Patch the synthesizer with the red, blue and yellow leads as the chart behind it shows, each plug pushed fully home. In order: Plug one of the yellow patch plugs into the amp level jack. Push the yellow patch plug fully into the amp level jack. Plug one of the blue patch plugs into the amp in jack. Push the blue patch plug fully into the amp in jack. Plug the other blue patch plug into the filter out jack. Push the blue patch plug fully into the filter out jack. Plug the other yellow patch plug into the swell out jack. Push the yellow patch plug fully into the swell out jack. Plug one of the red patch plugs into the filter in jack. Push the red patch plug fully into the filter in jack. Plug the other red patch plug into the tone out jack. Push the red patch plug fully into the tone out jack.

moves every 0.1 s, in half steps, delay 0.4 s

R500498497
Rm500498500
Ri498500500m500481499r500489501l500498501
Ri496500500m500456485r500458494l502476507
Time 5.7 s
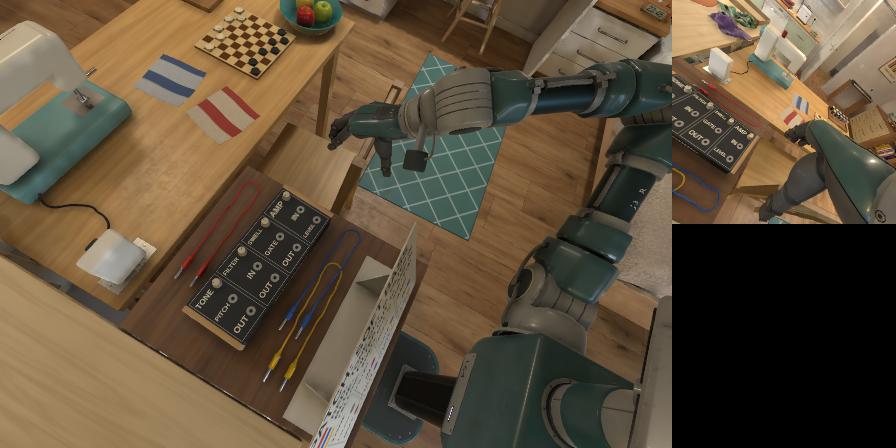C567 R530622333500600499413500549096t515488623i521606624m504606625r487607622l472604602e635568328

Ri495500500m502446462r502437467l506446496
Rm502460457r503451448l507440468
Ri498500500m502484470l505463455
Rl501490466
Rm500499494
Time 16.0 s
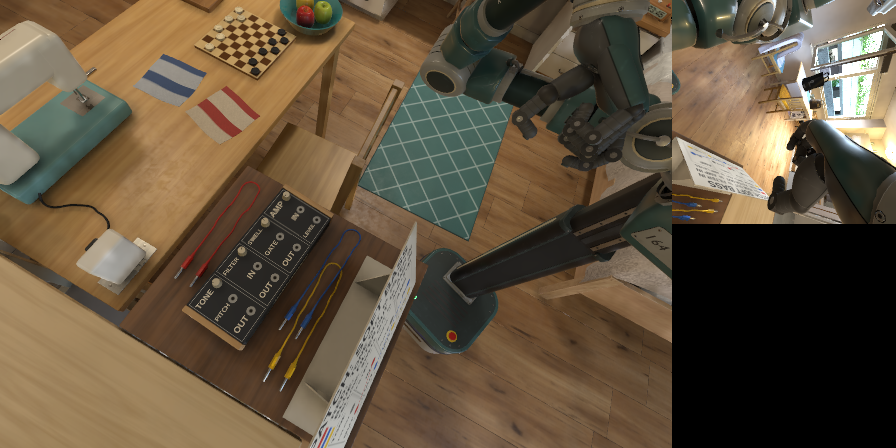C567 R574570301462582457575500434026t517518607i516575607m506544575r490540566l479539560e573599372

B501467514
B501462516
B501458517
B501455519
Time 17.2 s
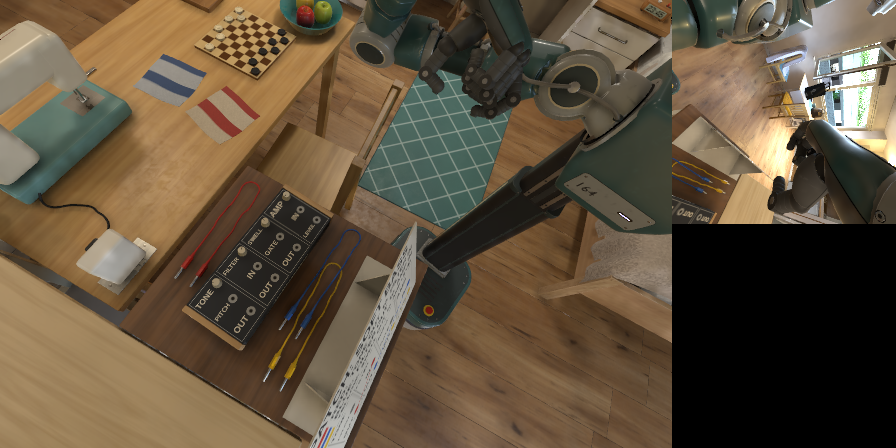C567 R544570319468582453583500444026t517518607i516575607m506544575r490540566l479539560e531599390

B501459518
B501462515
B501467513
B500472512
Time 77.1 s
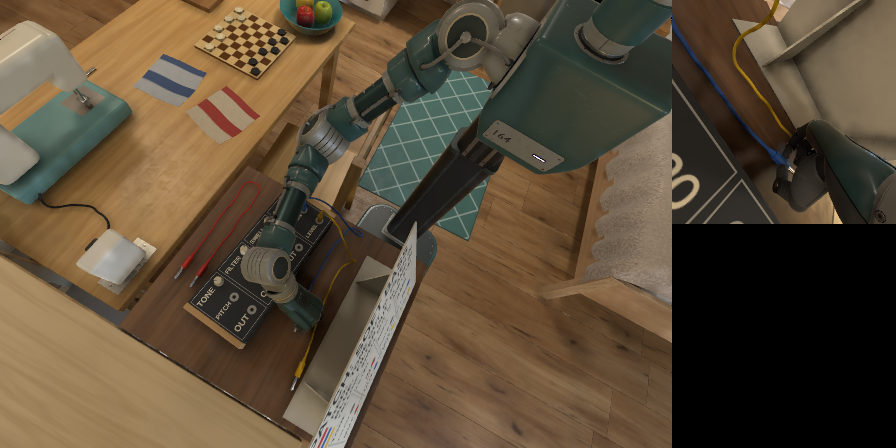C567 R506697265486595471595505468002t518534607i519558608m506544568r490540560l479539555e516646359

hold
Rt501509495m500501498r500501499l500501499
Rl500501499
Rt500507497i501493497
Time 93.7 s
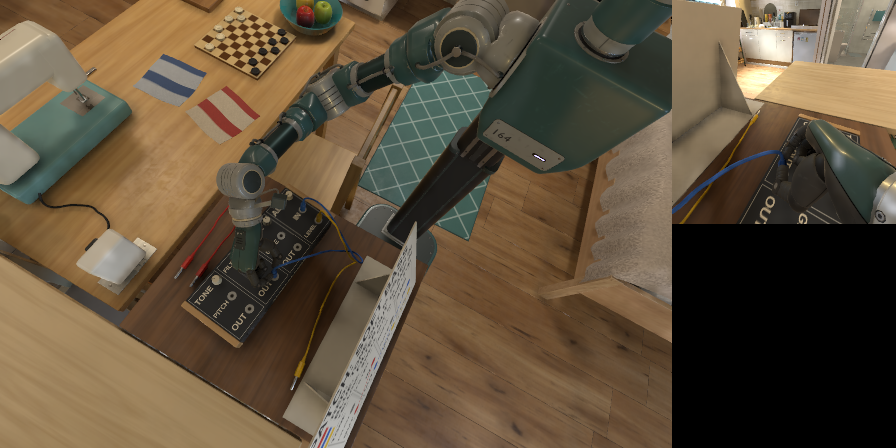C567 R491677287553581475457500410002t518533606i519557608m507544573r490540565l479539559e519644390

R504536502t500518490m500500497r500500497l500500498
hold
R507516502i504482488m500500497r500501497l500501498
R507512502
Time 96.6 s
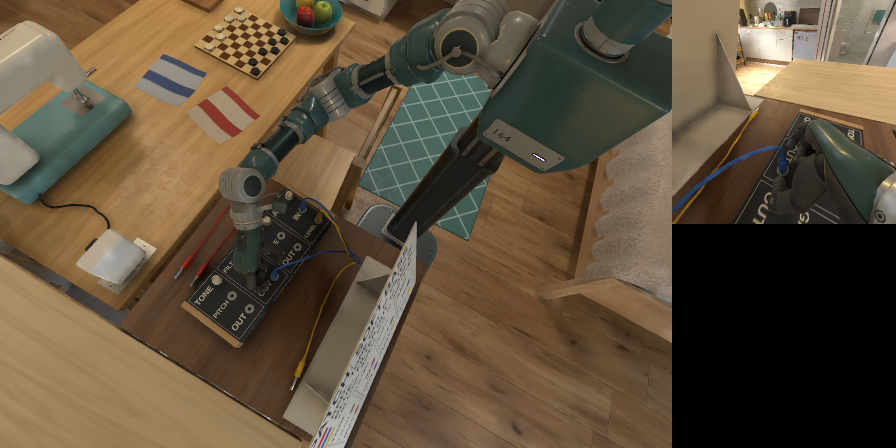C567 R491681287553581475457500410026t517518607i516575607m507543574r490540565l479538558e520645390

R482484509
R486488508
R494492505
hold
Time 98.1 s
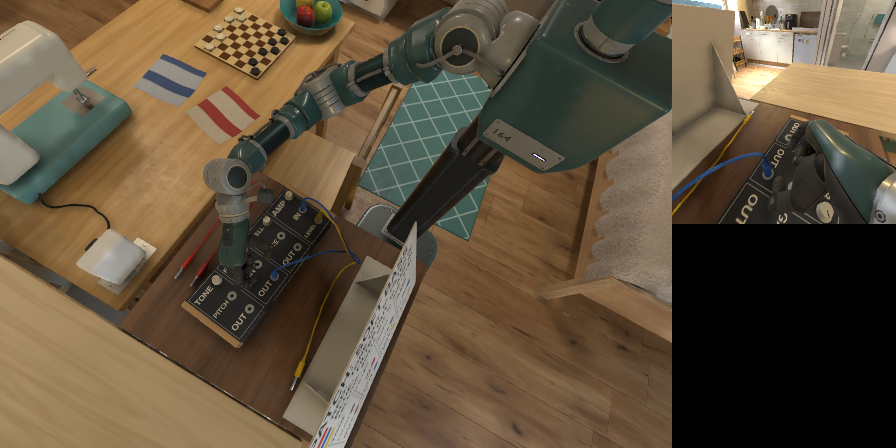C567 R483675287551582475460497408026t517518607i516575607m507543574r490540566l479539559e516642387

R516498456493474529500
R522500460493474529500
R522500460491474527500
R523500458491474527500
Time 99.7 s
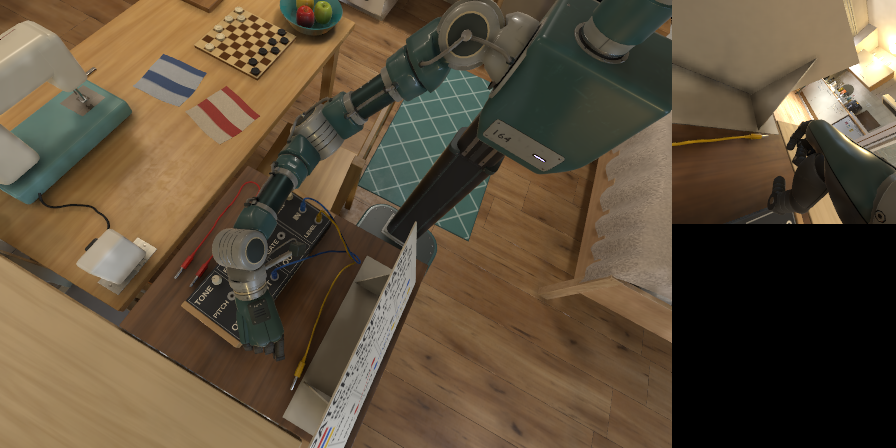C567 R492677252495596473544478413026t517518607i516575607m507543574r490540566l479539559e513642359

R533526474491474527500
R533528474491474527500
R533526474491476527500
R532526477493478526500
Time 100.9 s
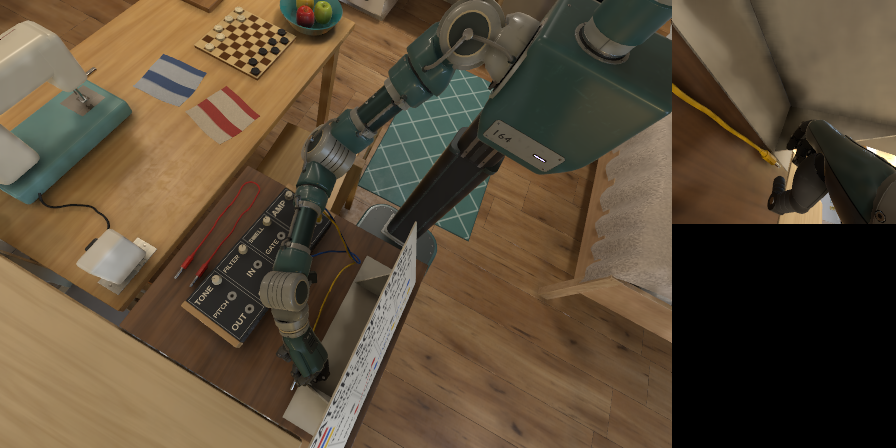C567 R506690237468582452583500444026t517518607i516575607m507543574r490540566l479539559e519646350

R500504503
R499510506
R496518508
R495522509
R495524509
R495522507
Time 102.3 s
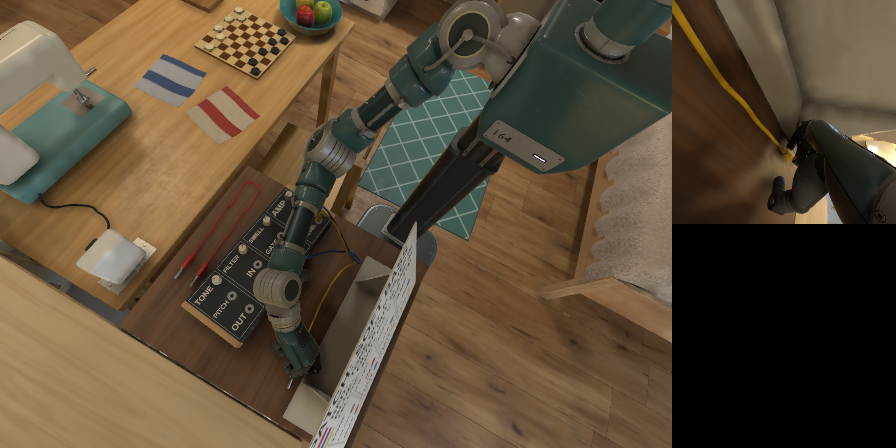C567 R501698241468582452583500444026t516518607i516575607m507543574r490540566l479539559e519646351

hold
hold
hold
R503500500500498500500t501505500i501495500
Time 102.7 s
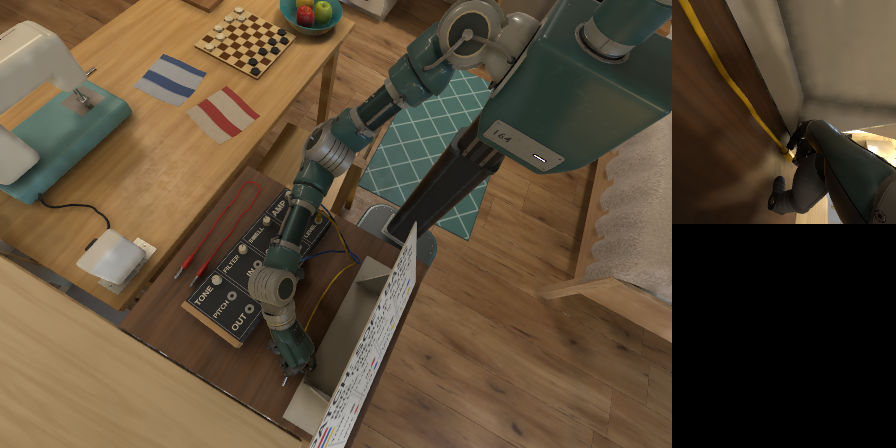C567 R499698241468582452583500444026t516518606i516575607m507543574r490540566l479539559e519646351

R504500499500494500500
R506502498500490500500i500495500
R507502497500490500500i500495500
R510502497500490500500i500495500
R510504497500490500500t500502500i500495500
R509504498501492502500t501503500i501496500
R509504498t501504500i501496500
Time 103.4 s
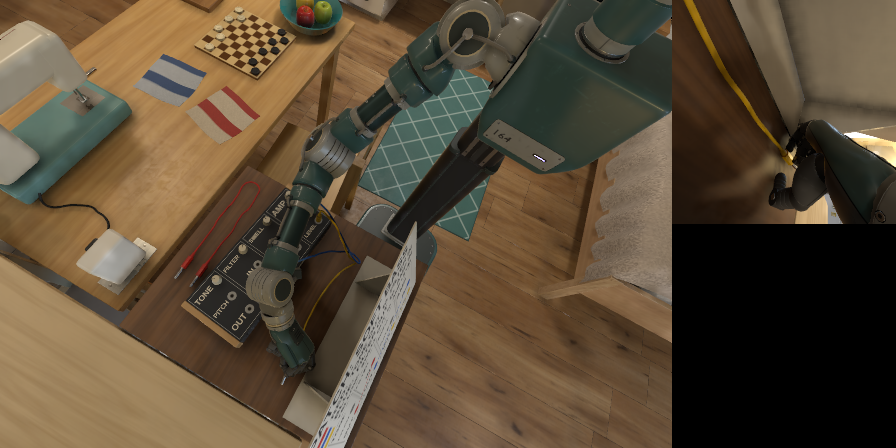C567 R500698241471582450586500449018t517523606i517569607m507543574r490540566l479539559e519646350

R507504499t501504500i500496501
R506504501t500504500i500496501
R504504502500500500500t500504500i500496501
Rt500504500i500496500
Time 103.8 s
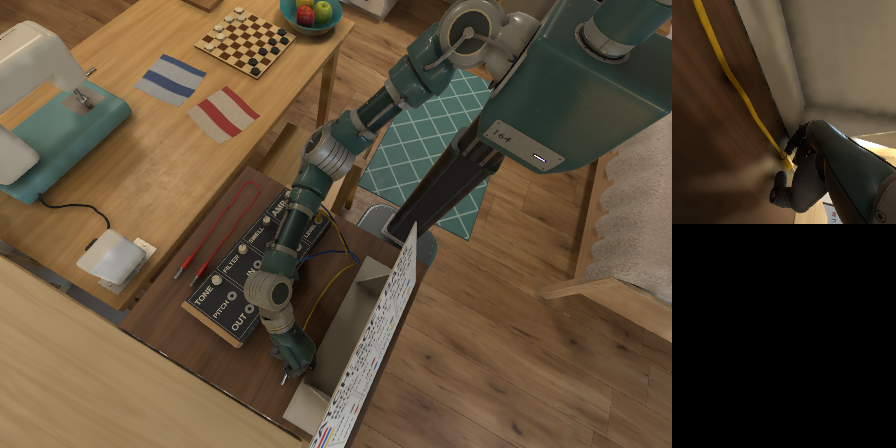C567 R501698239473582449588500453013t517526606i518563607m507543574r490540566l479539559e519645348

Rt501504500i501496500
Rt501504500i501496500
Rt501501500i500499500
Rt501505497i501494497m500500498r500500498l500500499
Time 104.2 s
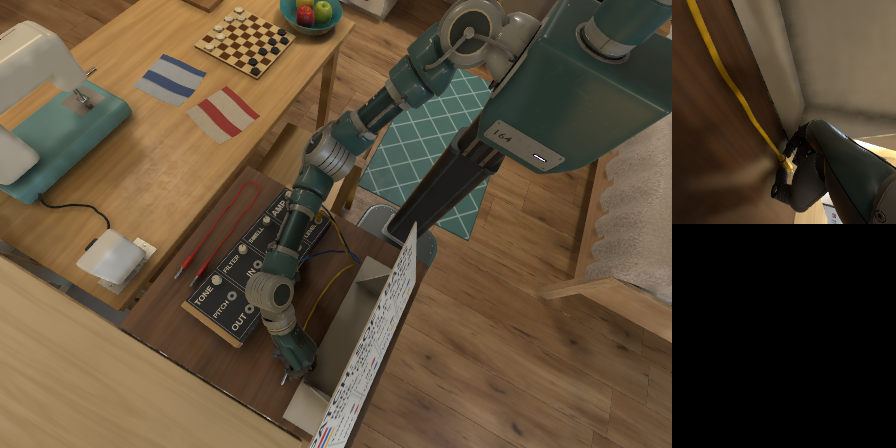C567 R502698239473582449588500453006t517531606i518560607m507543574r490540566l479539559e519645348

Rt501510494i502490494m500500497r500500497l501500497
Rt501511494i502488493m500500497r500500497
Rt501511495i502487494m500500497r500500497l501501497
Rm500500497r500500497
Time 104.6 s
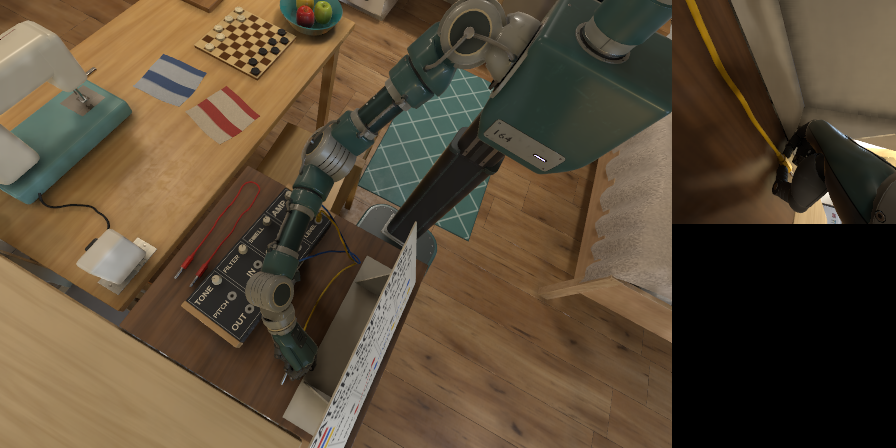C567 R502698239473582449588500453003t517533606i518559607m507543573r490540565l479539559e519645348

Rm500500497r500500497l500500498
R501502502500504500500t501512494m500500497r500500497l500500498
R503498500500510500500
R507488499500518500500i503487493m500500497r500501497l500501498
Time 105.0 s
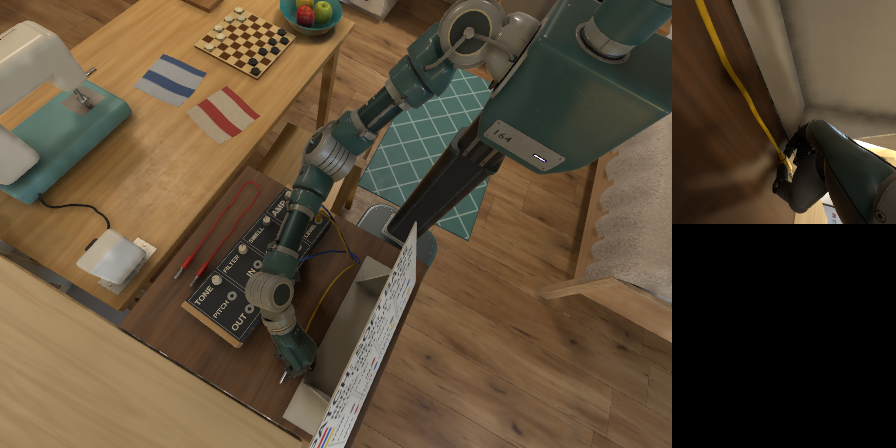C567 R502698239473582449588500453002t518534606i518558607m507544569r490540561l479540555e519645348

R513476497500524500500
R520456499501526494500t500508496i502491494m500500497l500501498
R522440505502526490500t500504498i501494497m500501498r499501499
R522430518505524483500i501494496l500501499
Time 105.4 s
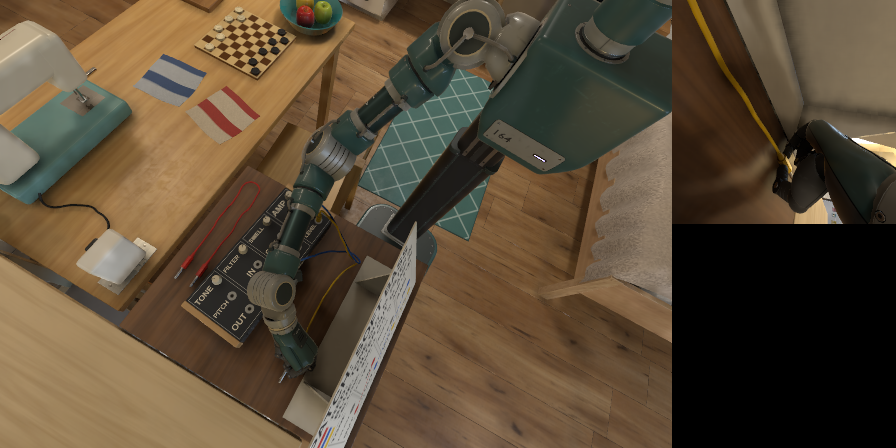C567 R502697239470582451585499448002t518534606i518558608m507544566r491540558l479540553e519646350

R521430529504520476500r499502499
R518438542506518472500t500505498i501493496
R516450549506518469500t500506497i502492495
R513456554508520468500t500508496i502491494
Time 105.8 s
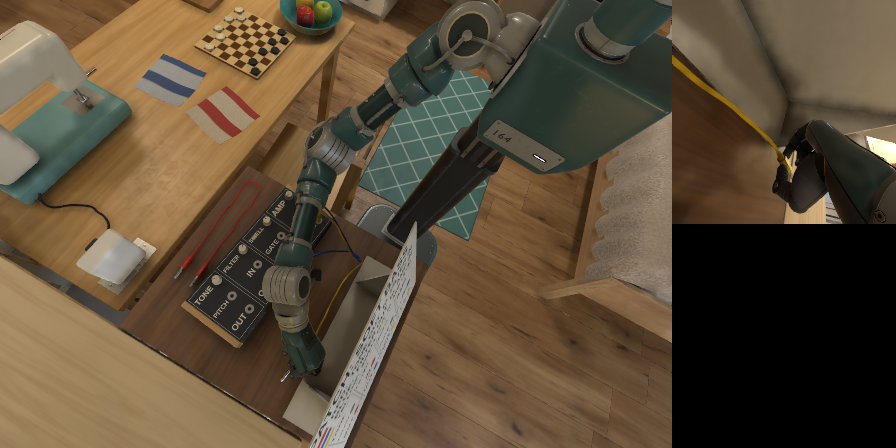C567 R506687241468585458574495433003t518534606i518558608m507544563r490541556l478541551e519647354

R511460558507520467500t500509495i502489493e499504544
R512460560507518467500t501510495i502488493
R512462560508518468500t501512494i503487492
R511462558508520468500
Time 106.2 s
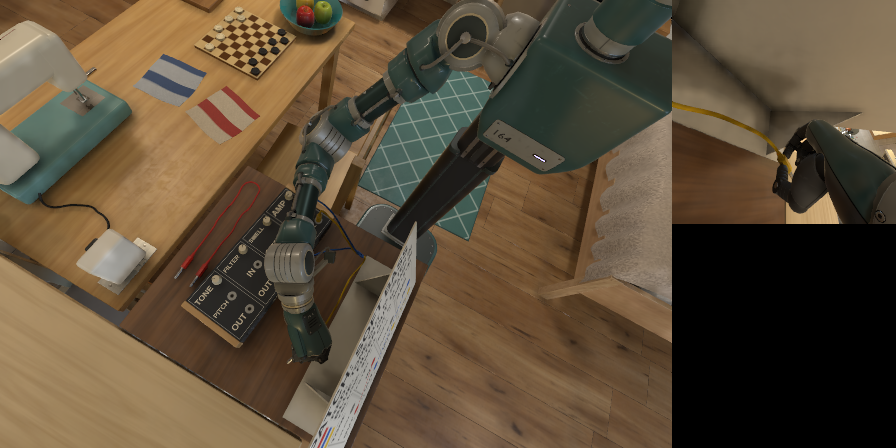C567 R509676250481592466562484423003t518534606i519558608m507545563r490543556l478542551e517646362

R509464559508520468500
R509464559508518465500
R509466559508518465500
R509470559508518468500
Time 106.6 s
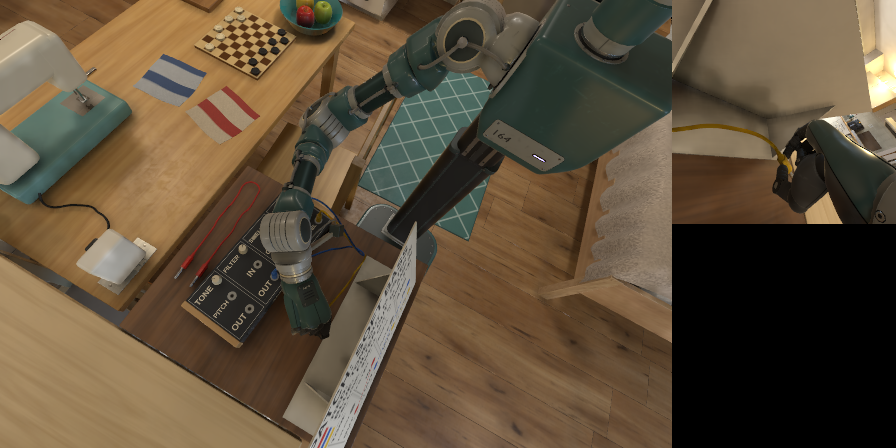C567 R511668263499596471545475414003t518534606i518558608m507545563r490543556l478542551e517646373

R508474561508518468500
R506478562508520468500
R503482562507520467500t500510495i502488493
R503484562507518467500t500509495i502489493e523496554
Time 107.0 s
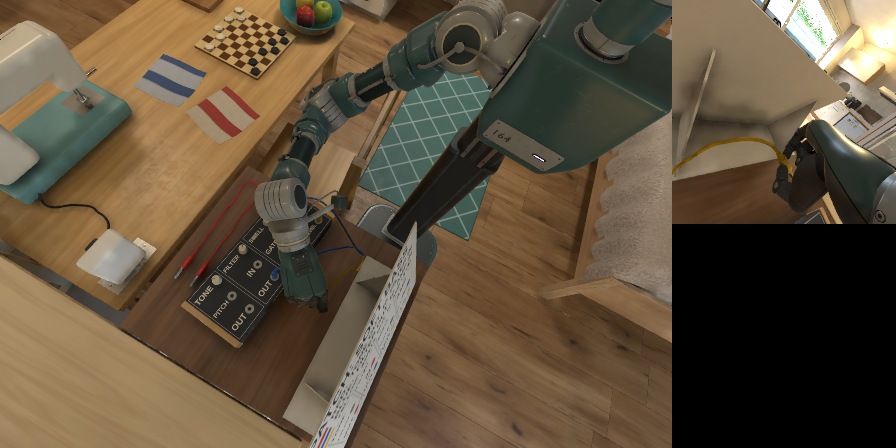C567 R513661275518595475526471408003t518534606i518558608m507545563r490543556l478542551e517645384

R502486560508518468500t501510495i503488493e526496551
R502490557509518467500t501512494i503487492
R498496552509518467500t501511494
R491508543508520468500t501509496i498489493
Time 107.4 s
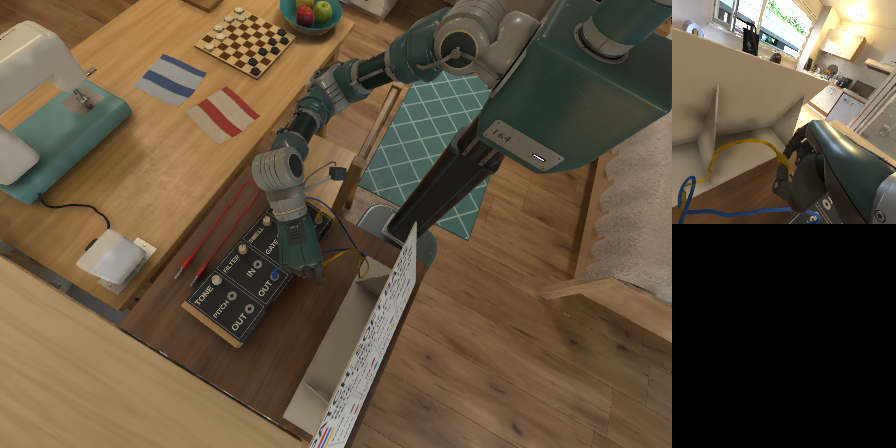C567 R514656288537590475506471404003t517534606i518558608m507545563r490543556l478542551e521644396

R485520532508520468500t502505498i501492495
R480534523507520467500t501503499i501494496
R477542516507518467500
R474546513508518468500
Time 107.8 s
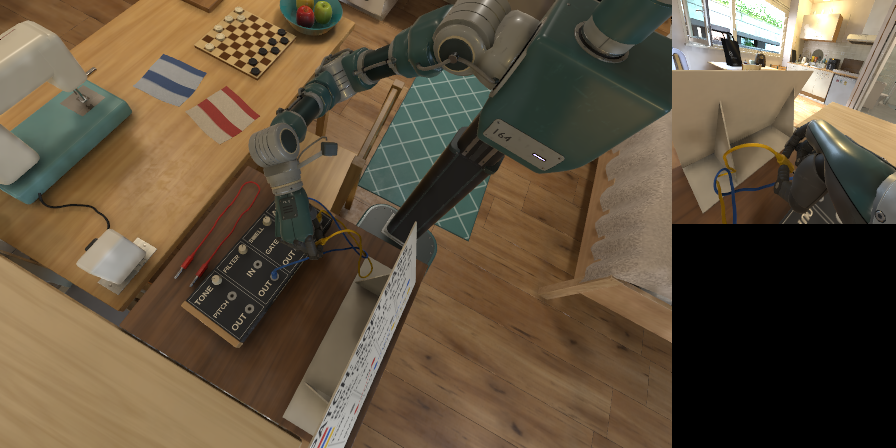C567 R514655299553581474486478403002t516534606i518558608m507545563r490543556l478542551e527643405

R473544511508518468500
R476540512507518471500
R480536511507516477500
R488526507505512483500
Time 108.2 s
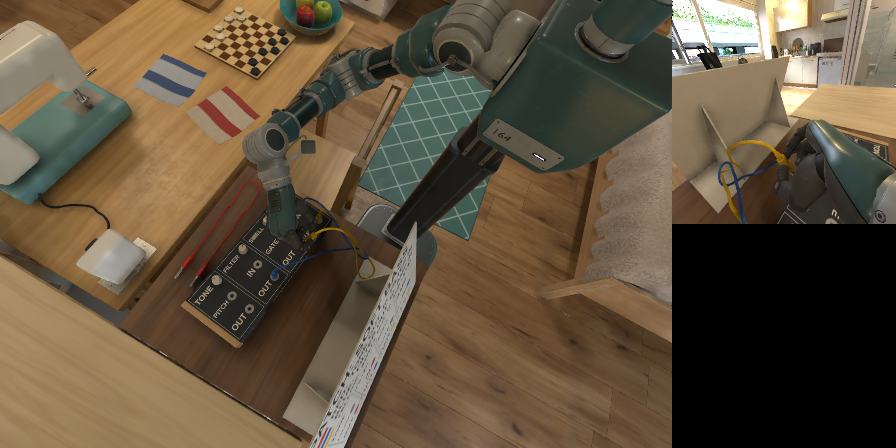C567 R510663303567568469469488406003t517534606i518558608m507545563r490543556l478542551e531645406

R493516503502508490500
R498506501
hold
R503500500500500500500
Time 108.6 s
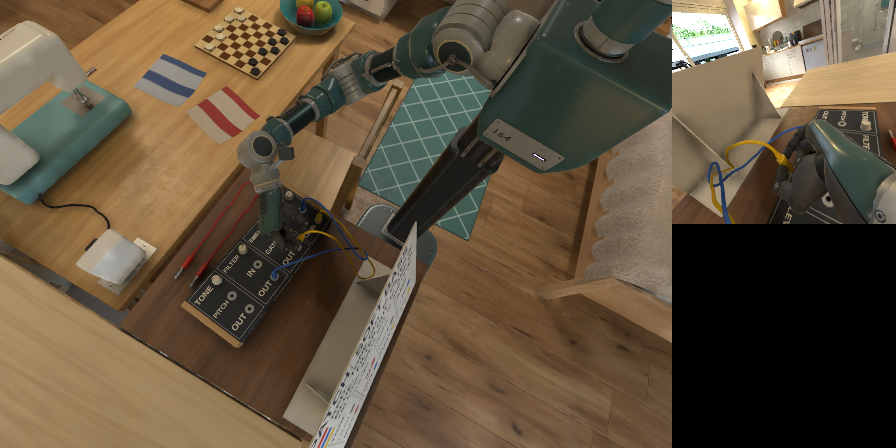C567 R505670305574556464457498410003t517534606i518558608m507545563r490543556l478542551e533647405

hold
R503498500
hold
hold
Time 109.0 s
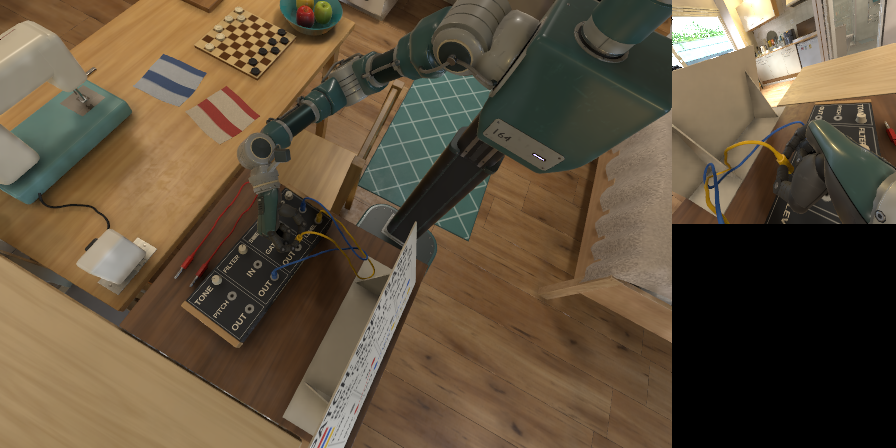C567 R505671305575555463456500410003t517534606i518558608m507545563r490543556l478542551e534647405

hold
R504502499
R506504498
R509508498
R510510497
R507514497
R504514499
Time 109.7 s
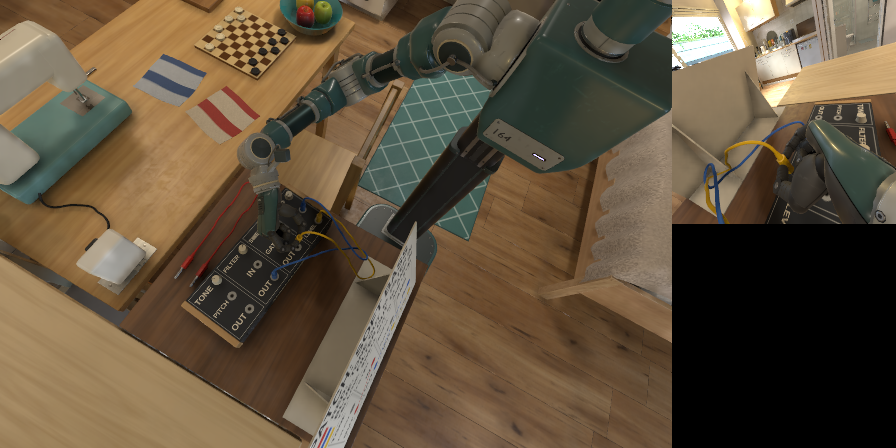C567 R505671305575555463456500410003t517534606i518558608m507545563r490543556l478542551e534647405

R501514502
R501512502
R500508500
R502504499
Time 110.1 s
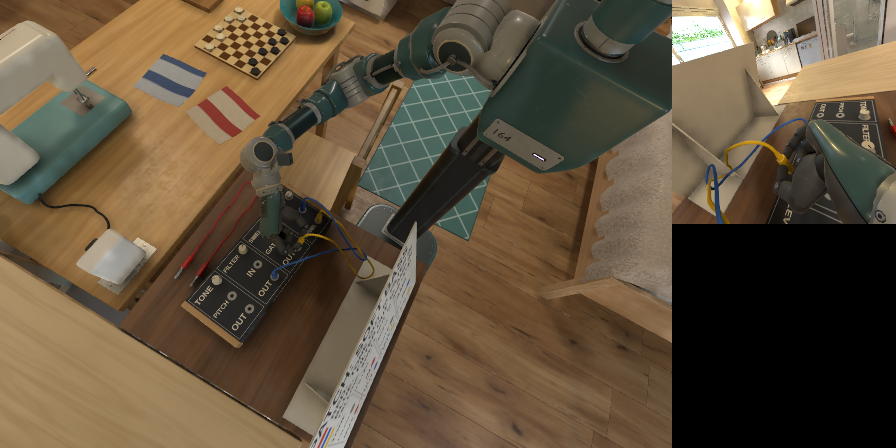C567 R506674304575555463456500410003t517534606i518558608m507545563r490543556l478542551e535648404

R503502500
hold
hold
hold
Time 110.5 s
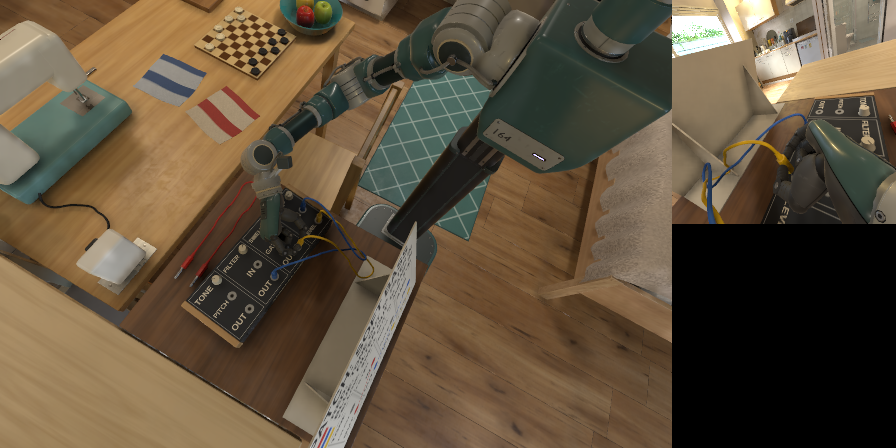C567 R506676304575555463456500410003t517534606i518558608m507545563r490543556l478542551e535649404

hold
R500500503t500506497i502492494
R497500503501500502500i502491494
R495502504502500506500
R496502501504500512500
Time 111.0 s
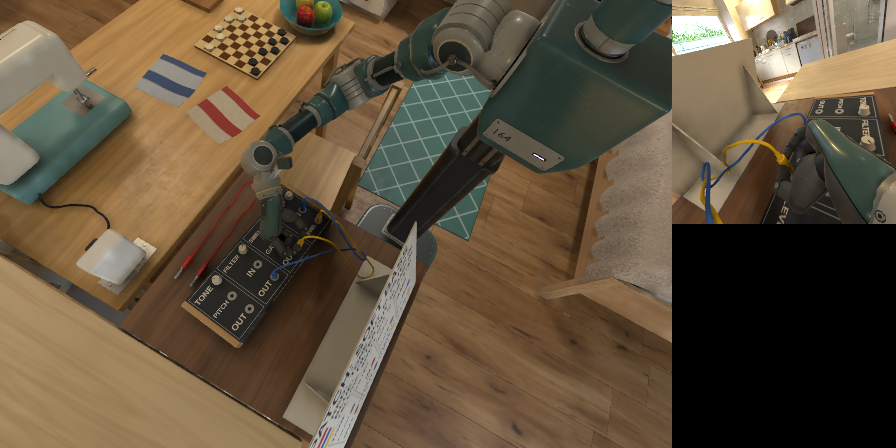C567 R506677304575555463456500410003t517534606i518558608m507545563r490543556l478542551e535649404

R498504501511500520500
R501508502514500527500
R503510500514500530500t500507497i502490494
R503512500514500530500t500509496i502489493
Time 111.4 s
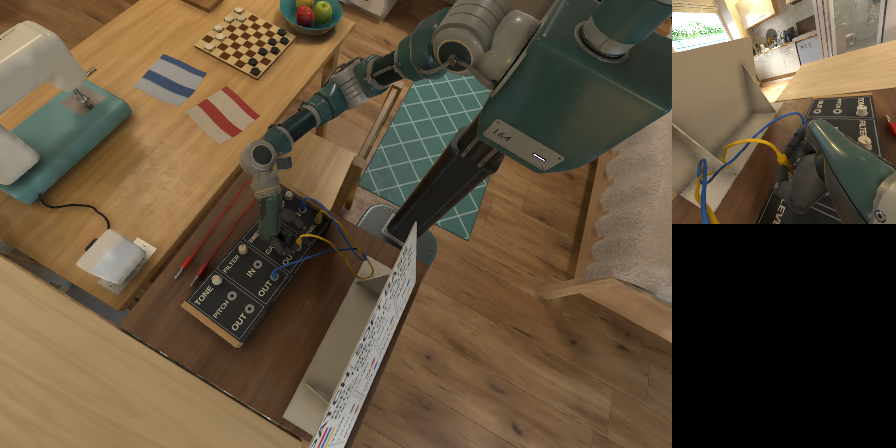C567 R505677305573558464456499410003t517534606i519558608m507545563r490543556l478542551e535648404

R503512500513500526500t500512494i503487492
R503508500509500518500t500514493i503486491
R503506500505500509500t500515492i503484490
Rt501517490i504483488
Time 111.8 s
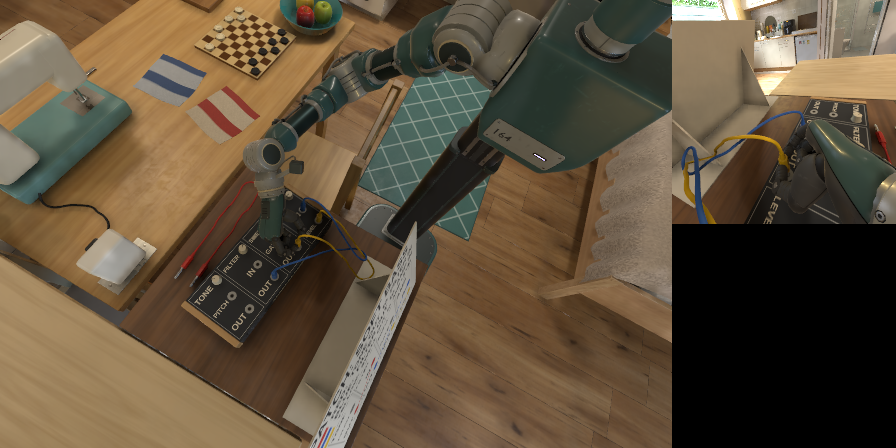C567 R504679305560575470456500410003t518533607i518558607m507545563r490543556l478542551e533645407

hold
hold
hold
Rt500517491i503484489
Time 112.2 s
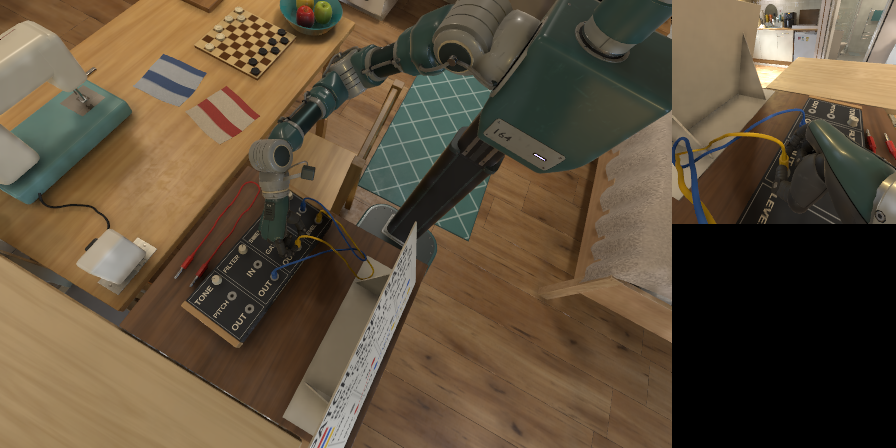C567 R504680305553581474456499410003t519533607i519557607m507545563r490543556l478542551e532644408

Rt500508496i502492495
R504502502t499500500i499500500
R504498502t500499500i500501500
R503494500t500498500i499502500
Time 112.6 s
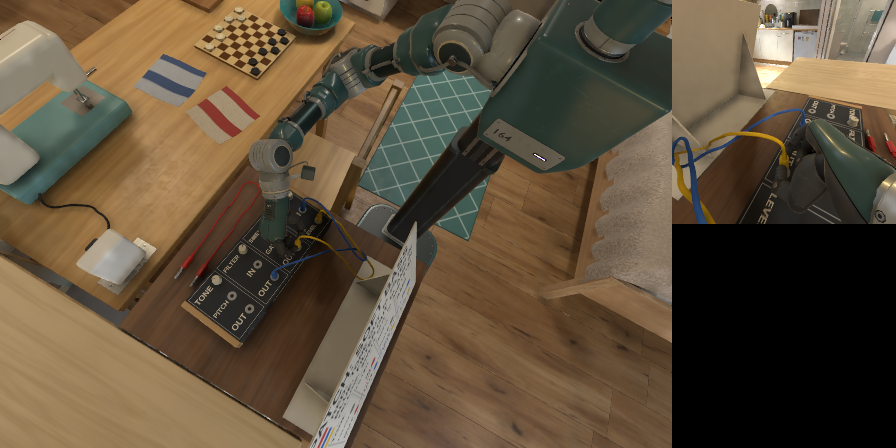C567 R504680305553581474456499410003t519533607i519557607m507545563r490543556l478542551e532644408

R503486500t500497501i500502500
R501476502t500496500i499503500
R501476504t500496500i500504500m500500501
R500482503t499499499i499504500m500499505r500498503l500499501
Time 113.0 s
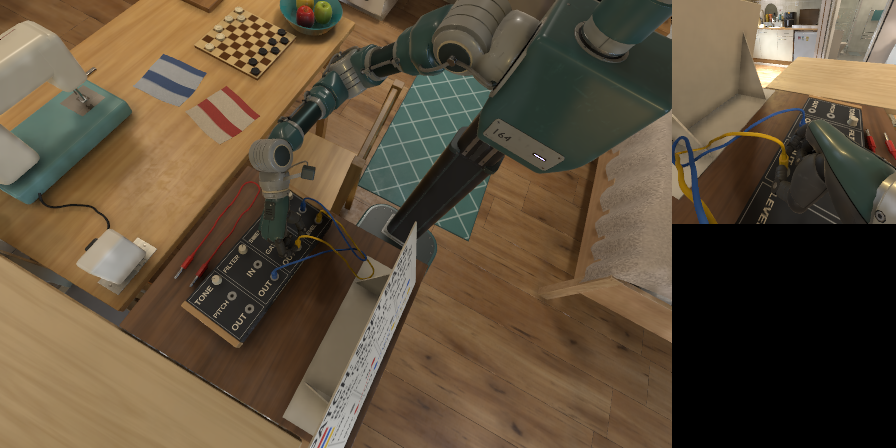C567 R504680305553581474456500410005t519532607i519559607m507545563r490543556l478542551e532644409

R501490502m500500506r500498506l501498505
Rm499500506r500499504l500498504
Rm499500506r500500503l501499506
Rm500499505r500500502
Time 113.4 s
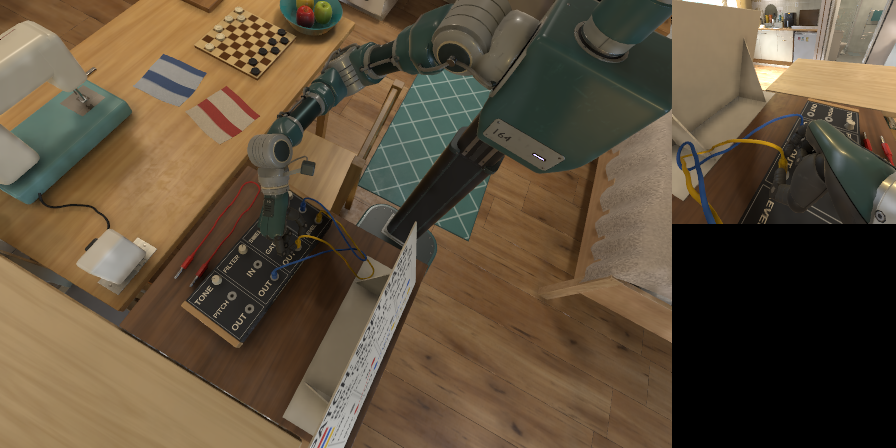C567 R503676306553580474456500410011t519528607i518563607m507544565r490542557l478542551e531643410

R503498500501500502500t499503500i500498500r500499505l501500504
Rt500505500i501496500m500500502
Ri501496500
Rt500503500i500496500
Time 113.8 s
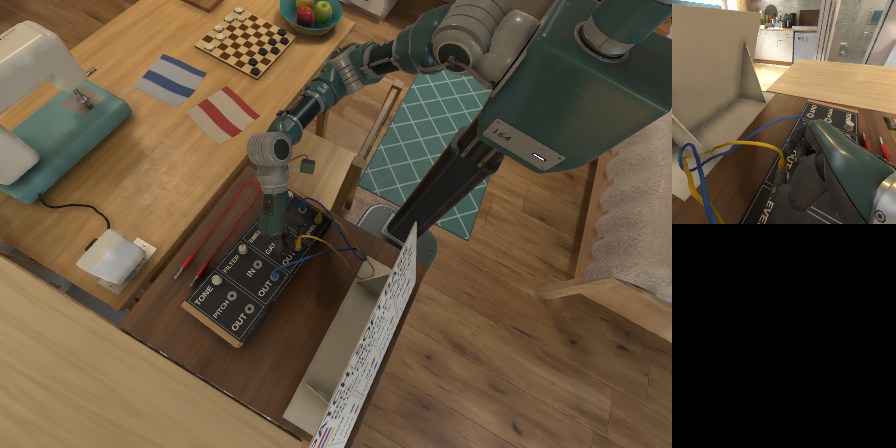C567 R503675306553580474456500410011t518528606i518565607m506543573r490541562l479539558e531642410

Ri500496500
Rt500502500i500496500
Rt500502500i501495500
Rt500503500i501495500
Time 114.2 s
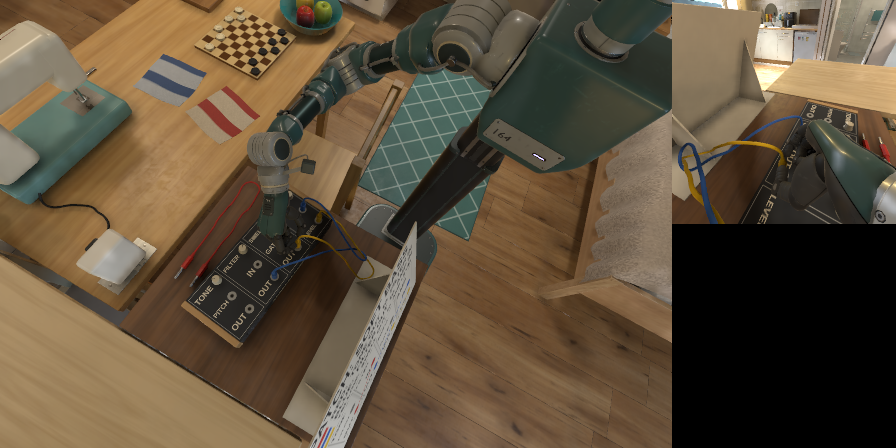C567 R503675306553581474456500410004t518533606i518561607m506543574r490540566l479539560e531642410

R503500500t500498500i500495500
R503506500t500502498i500497498m500500499
R503514500t502510494i502492494m500500497r500501498l500500498
R503522500t502518490i503487491m500500497r500500497
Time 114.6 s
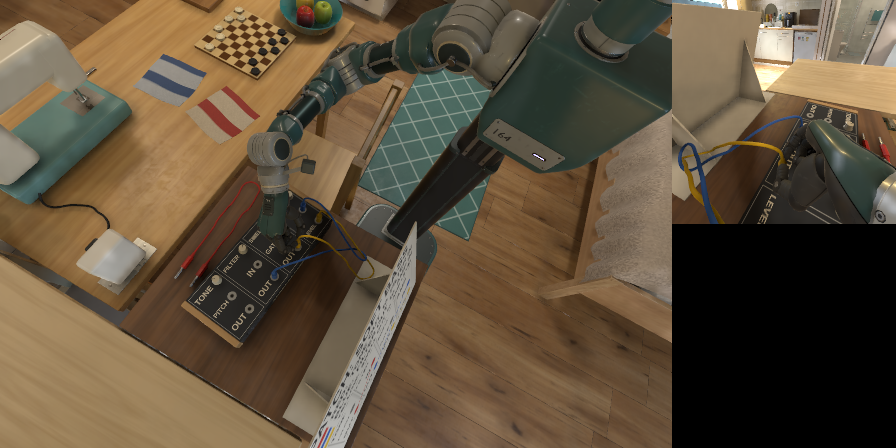C567 R503675306553581474456500410000t518535607i519556608m506543574r490540566l479539560e531642410

R503528500t502519489i503486491m500500497r500500497l501500497
R504534499t502519488i502486492m500500497r500500497
R504534499m500500497r500500497l501500498
R507526499i503486493m500500497r500500497l500500498
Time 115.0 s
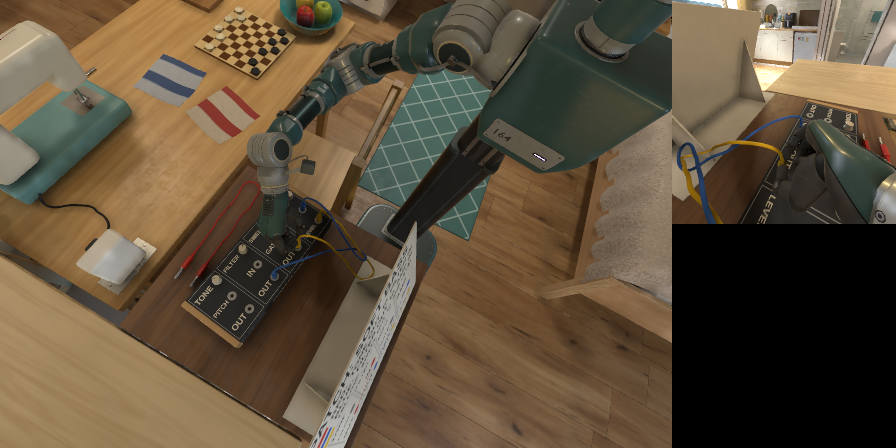C567 R503676306553581474456499410000t518534607i520555606m506543572r490540564l479540558e531643409

R507518499
R507514499m500500497r500501497l500500498
R507510499
R507508499m500500497r500501498l500501498
